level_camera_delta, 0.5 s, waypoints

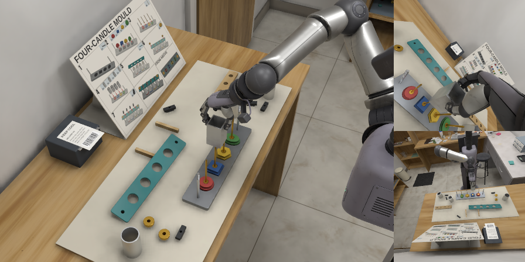R 53 856 848, 0 100 0, -90 0 45, 36, tips 12 15 104, 20 64 105, 6 64 105, -9 35 48. Base. Camera 1063, 0 72 69, 100 0 0

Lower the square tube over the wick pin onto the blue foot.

R498556499500500500485t501514497i500493499m500493498r500499501 B500500500
